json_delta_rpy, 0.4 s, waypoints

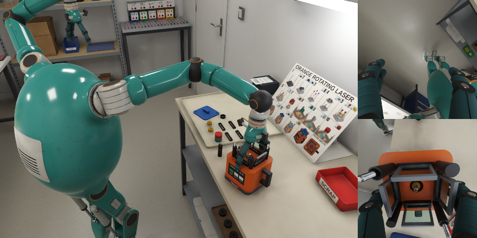R 245 -656 116, -1 0 -100, 95 -32 -1, 122, tips 0 -72 146, 12 68 147, -12 68 147. L 300 300 391, 0 0 -100, 0 -100 0, 126, tips 0 75 145, 12 -74 147, -12 -74 147. Base. Camera -486 -869 772, 67 49 -55, 57 -82 -3

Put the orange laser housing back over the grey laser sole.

{"right": {"position": {"x": 0.1, "y": 0.0, "z": -2.4}, "grip": 1.00, "thumb": {"thumb_x": 0.0, "thumb_y": -3.1, "thumb_z": -1.4}, "index": {"index_x": 0.0, "index_y": 3.8, "index_z": -0.4}, "middle": {"middle_x": 0.0, "middle_y": 3.6, "middle_z": -0.4}}, "left": {"position": {"x": -0.1, "y": 0.2, "z": 0.0}}, "base": {"forward": -0.1, "left": 0.0, "turn_left": 0.0}}
